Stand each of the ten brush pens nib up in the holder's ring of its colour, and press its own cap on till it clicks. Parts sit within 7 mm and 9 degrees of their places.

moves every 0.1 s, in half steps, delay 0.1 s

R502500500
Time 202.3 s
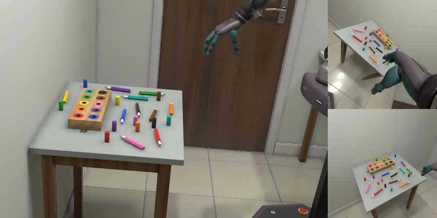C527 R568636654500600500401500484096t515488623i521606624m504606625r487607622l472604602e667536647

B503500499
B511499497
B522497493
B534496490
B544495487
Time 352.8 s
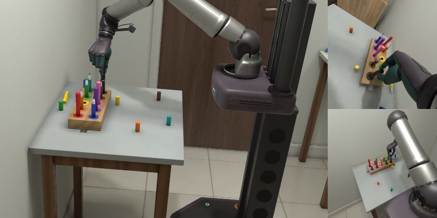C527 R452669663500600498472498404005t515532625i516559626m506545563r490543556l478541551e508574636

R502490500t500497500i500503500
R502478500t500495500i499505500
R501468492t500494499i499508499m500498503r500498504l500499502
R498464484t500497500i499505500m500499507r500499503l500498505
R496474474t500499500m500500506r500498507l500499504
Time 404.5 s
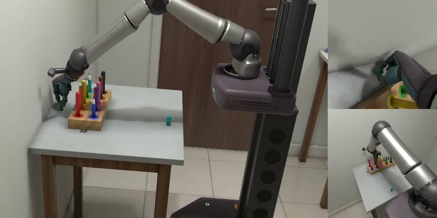C527 R415693636500600500431500572006t515530625i516560626m506543574r490540566l479539559e503583617

Rt500503499i500496498r500500499
Rt501508497i501491496m500500497r500500497l500500498
R502498502l501500497
R502488502t501510497i501490497m500500497r500500497
R505472503m500500497r500500497l501501497
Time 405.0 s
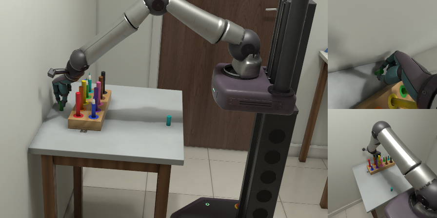C527 R415694636500600500431500572005t515531624i516558625m506543571r490540564l479539557e503583617

R516438512m500500497r500500497
R534406521m500500497r500500497l500500498e540422522
R560378537m500500497r500500497l500500498e563392529
R582366548e582378534
R596364556m500500497r500501497l500501498e597376536
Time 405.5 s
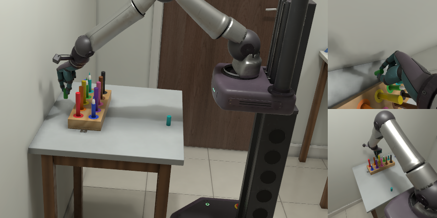C527 R421678640499600500431500572005t515531624i516558625m506544567r490540560l479540554e509572619

R596372556
R580406548m500500497l500501498
R560448535
R538490520m500501498r500501499l500501499
R520512511
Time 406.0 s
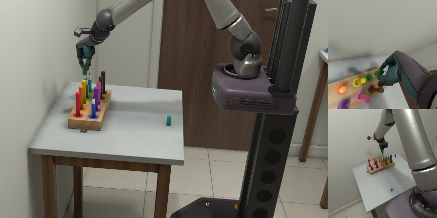C527 R437659649499600500431500572005t515531624i516558625m506544564r490541557l478541551e527551625

R509514505
Rr499501499
hold
hold
R500514502502500502500
R498528502504500501500
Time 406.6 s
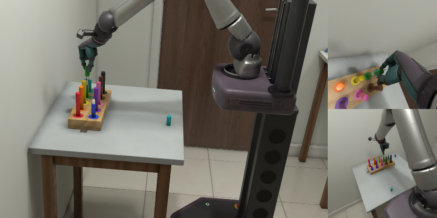C527 R438661650500600500431500572005t515531624i516558625m506545563r490542556l478542551e526552624

R498542500504500501500
R500544500
R500538500
R502530502t501507498i501493498
Rt500502499i500498499
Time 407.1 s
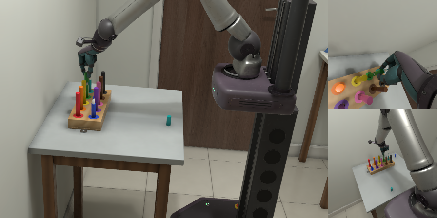C527 R437668650499600502431498572005t515531624i516558625m506545563r490542556l478542551e522555621

R502504502t500499500i500501500
R502490500t500497500i500503500
R502478502t500495500i499505500
R497466507t500495500i499508500m500498503r500500503l500498504
R492462511t500499500i499506500m500497505r500499504l500499503
